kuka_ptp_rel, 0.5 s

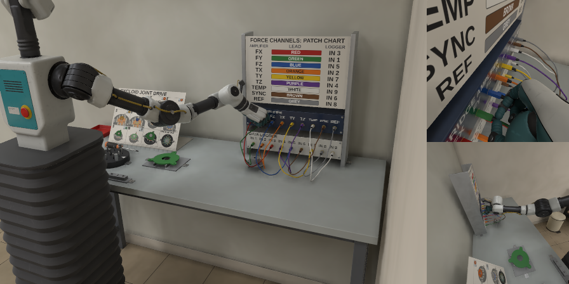R joints 50 27 41 -12 -58 86, 631 -596 168, 49 2 -87, 3 -100 -1, 0, tips 18 37 107, 19 53 109, 7 45 64, -10 42 57, -22 41 52. Torso joints 439. Base. Camera -932 -1103 736, 84 40 -36, 41 -91 -5

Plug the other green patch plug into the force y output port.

PTP_REL {A1 1.59, A2 -0.35, A3 -2.74, A4 -0.85, A5 1.31, A6 0.12}
GRIP(10.4)
SET_thumb({thumb_x 0.2, thumb_y -13.2, thumb_z 2.1})
SET_index({index_x -2.0, index_y 15.1, index_z 2.1})
SET_middle({middle_x -0.7, middle_y -0.9, middle_z 7.0})
SET_ring({ring_x 0.1, ring_y -1.4, ring_z 4.8})
SET_little({little_x -0.2, little_y -1.6, little_z 5.9})
SET_base({forward -0.3, left 0.0, turn_left -0.05})
